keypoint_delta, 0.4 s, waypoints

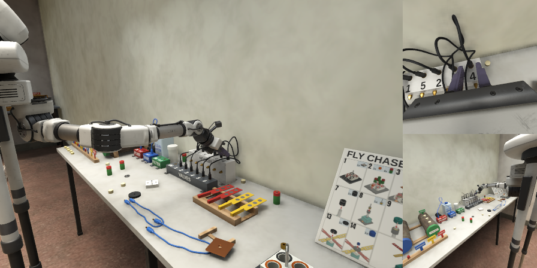R 91 359 1166, 59 66 46, 62 0 -79, 28. Base. Camera 504, -1 22 98, 100 4 0

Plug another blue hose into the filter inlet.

R419397436445556457445555457 B500500500
